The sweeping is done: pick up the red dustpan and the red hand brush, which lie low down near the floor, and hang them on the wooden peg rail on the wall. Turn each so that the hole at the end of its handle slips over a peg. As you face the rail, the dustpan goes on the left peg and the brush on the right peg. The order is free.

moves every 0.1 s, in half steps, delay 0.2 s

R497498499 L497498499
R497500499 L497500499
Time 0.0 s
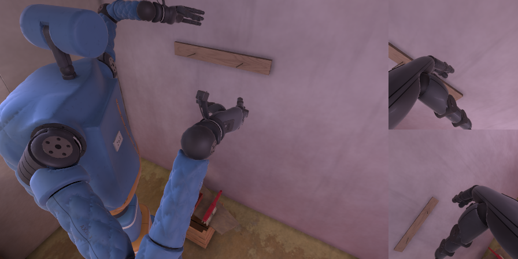C539 R517588392480518596597519517096t517487622i529606624m506607625r482607621e469626292 L504560511596523485488488402096t517513622i529394623m506393625r482393621e399563543

R497508499e502508499 L497508499e499504498
R497518499e501520497 L497518499e498514496
R497528499e504530498 L496528497e498524496
R499536498e501536497 L496536497e498532496
R499544498e498542496 L497544499e500540500
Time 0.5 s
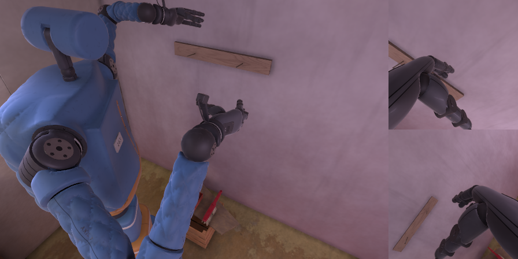C539 R517591392480518596597519516096t517487622i529606624m506607625r482607621e469629291 L504562512596523485488487402096t517513622i529394624m506393625r482393621e399565542

R497546499e498544496 L497546499e503542501
R497544499e499544498 L497542499e503542501
R497540499e501540497 L497540499e502540499
R496536497e504538498 L497536499e502538499
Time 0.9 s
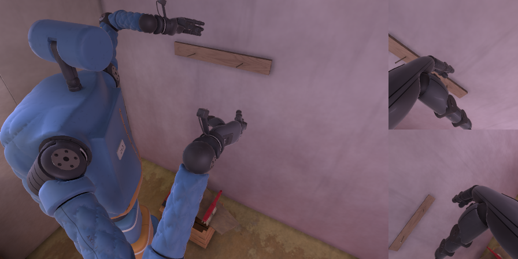C539 R517601392480518596597519516096t517487622i529606624m506607625r482607621e469637291 L504572511596523485488487402096t517513622i529394624m506393625r482393621e399574542

R496536497e504540500 L497536499e504538498
R497538499e504540498 L497538499e504540500
R497538499e504538498 L497538499e504540500
R497536499e506538499 L497534499e504538500
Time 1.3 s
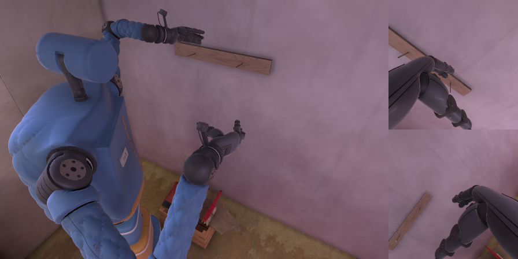C539 R517610392480518596597519516096t517487622i529606624m506607625r482607621e469646290 L504581511596523485488487402096t517513622i529394624m506393625r482393621e399583542

R497536499e506540499 L497536499e504542500
R497536499e506542499 L497538499e504542500
R499538498e506542499 L497538499e505544502
R499540498e506542499 L497538499e505544502
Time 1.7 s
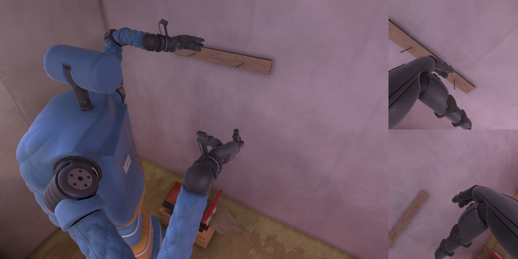C539 R517619392480518596597519516096t517487622i529606624m506607625r482607621e470655289 L505590511596523485488487402096t517513622i529394624m506393625r482393621e400592543

R497540499e505542497 L497540499e505546502
R497538499e506542499 L497538499e505546502
R497536499e506542499 L497536499e507544501
R497538499e506540499 L497538499e507544501
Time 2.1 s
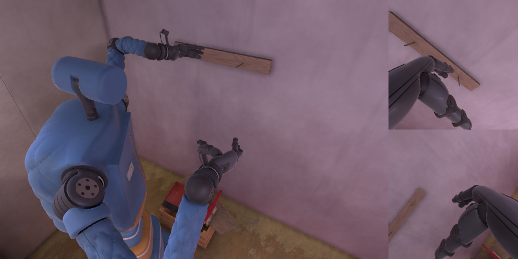C539 R518628392480518596597519516096t517487622i529606624m506607625r482607621e471664289 L505599511596523485488488402096t517513622i529394623m506393625r482393621e400603543

R497538499e505540497 L497538499e508546503
R497534499e508538498 L496534500e507544501
R497534499e508538498 L496532500e507544501
R495534498e508538498 L495532498e507544501
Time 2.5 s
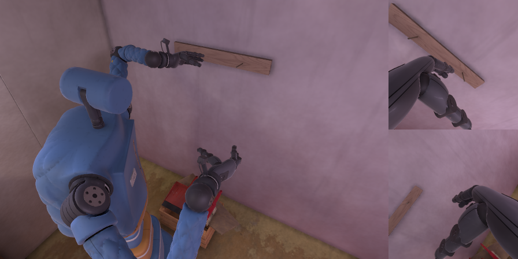C539 R518637392480518596597519516096t517487622i529606624m506607625r482607621e472673288 L505608511596523485488487402096t517513622i529394624m506393625r482393621e402613544

R495528498e511536499 L496528497e506540499
R496518500e513528500 L495520498e504530498
R496508500e507516501
hold
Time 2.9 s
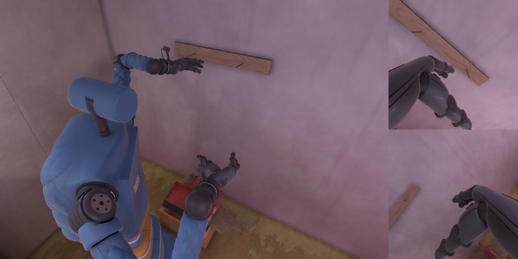C539 R517644392480518596597519516096t517487622i529606624m506607625r482607621e474681288 L504616511596523485488487402096t517513622i529394624m506393625r482393621e403623544

hold
hold
hold
R499498498
